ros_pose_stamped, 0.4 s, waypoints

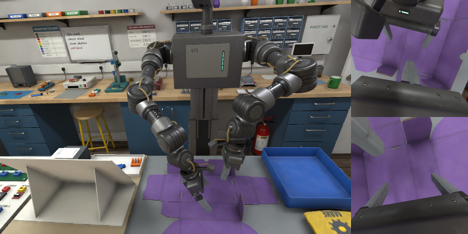R 617 -22 34, 0 47 -88, 100 -1 0, 110. L 588 43 104, 12 -23 -97, -99 -2 -12, 0. Base. Camera 1164 -75 673, -88 -9 -47, -7 100 -5
right_pose: {position: {x: 0.6174, y: -0.0223, z: 0.0338}, orientation: {x: -0.688, y: -0.684, z: -0.172, w: 0.171}}
right_gripper: {position: 0.1100}
left_pose: {position: {x: 0.5876, y: 0.0427, z: 0.1039}, orientation: {x: 0.703, y: -0.700, z: 0.122, w: 0.039}}
left_gripper: {position: 0.0000}
base: {forward: 0.0000, left: 0.0000, turn_left: 0.000}

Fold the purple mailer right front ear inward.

right_pose: {position: {x: 0.6170, y: -0.0240, z: 0.0378}, orientation: {x: -0.687, y: -0.685, z: -0.172, w: 0.171}}
left_pose: {position: {x: 0.5814, y: 0.0400, z: 0.1059}, orientation: {x: 0.703, y: -0.699, z: 0.122, w: 0.045}}
base: {forward: -0.0001, left: 0.0000, turn_left: -0.001}
